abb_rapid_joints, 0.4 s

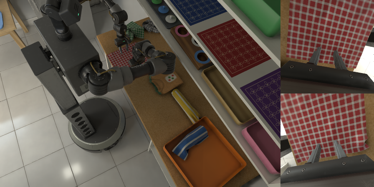R joints 81 13 -113 105 -55 -15 92, 426 -44 868, 1 21 -98, 100 -8 -1, 44. L joints 83 24 -117 108 -51 -11 75, 438 122 868, -2 -21 -98, -100 8 1, 42. Torso joints 822. Base. Camera -63 -752 2175, 27 35 -90, 82 -57 2
T_ROB_R: MoveAbsJ [81.0,13.3,-113.0,105.2,-55.3,-15.4,92.1], vmax, fine, tool0;
T_ROB_R: g_MoveTo 43.6;
T_ROB_L: MoveAbsJ [83.5,24.1,-116.6,107.5,-51.5,-10.8,74.5], vmax, fine, tool0;
T_ROB_L: g_MoveTo 41.9;
Set_torso [822.5];
Set_base [0.0,0.0,0.0];

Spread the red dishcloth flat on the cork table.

T_ROB_R: MoveAbsJ [79.9,13.3,-113.6,104.1,-54.2,-16.1,90.8], vmax, fine, tool0;
T_ROB_L: MoveAbsJ [82.2,24.0,-116.9,106.2,-50.6,-11.4,73.2], vmax, fine, tool0;
Set_torso [821.7];
